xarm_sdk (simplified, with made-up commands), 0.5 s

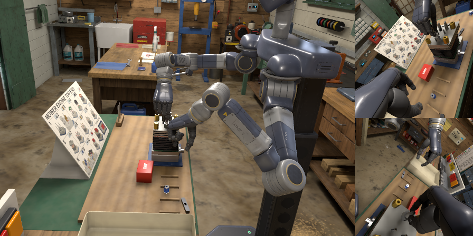R 444 25 216, -1 -1 -100, 0 100 -1, 0, tips 13 37 123, 16 57 125, 6 44 70, -9 40 62, -21 39 56. L 394 266 224, 0 0 -100, -82 57 0, 19, tips 14 -24 124, 15 -72 125, 6 -44 74, -10 -40 66, -21 -39 60. Base. Camera 457 1158 722, -4 -91 -41, -100 2 6
right.set_servo_cartesian([444.0, 24.9, 215.9, -179.6, -0.5, 180.0])
right.set_gripper_position(0)
right.move_thumb(12.8, 37.4, 123.4)
right.move_index(16.3, 56.7, 125.0)
right.move_middle(6.2, 43.7, 70.1)
right.move_ring(-9.4, 40.3, 61.8)
right.move_little(-20.6, 39.4, 56.0)
left.set_servo_cartesian([393.7, 266.3, 223.5, -180.0, 0.0, -124.5])
left.set_gripper_position(167)
left.move_thumb(14.5, -23.9, 124.0)
left.move_index(15.0, -71.8, 125.4)
left.move_middle(6.1, -43.6, 73.8)
left.move_ring(-9.9, -40.1, 65.6)
left.move_little(-21.4, -39.4, 59.6)
base.move(0.0, 0.0, 0.0)

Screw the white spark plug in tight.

right.set_servo_cartesian([443.6, 24.7, 215.3, -179.8, -0.1, 129.3])
right.move_thumb(18.8, 49.6, 119.4)
right.move_index(19.0, 42.7, 119.8)
right.move_middle(6.3, 43.7, 64.1)
right.move_ring(-10.0, 41.2, 57.2)
right.move_little(-21.1, 40.8, 51.9)
left.set_servo_cartesian([394.1, 266.6, 223.2, -180.0, 0.0, -124.5])
left.set_gripper_position(168)
left.move_thumb(14.6, -23.9, 124.0)
left.move_index(14.8, -71.5, 125.8)
left.move_middle(6.3, -43.7, 73.7)
left.move_ring(-10.1, -40.0, 65.7)
left.move_little(-21.2, -39.4, 59.8)
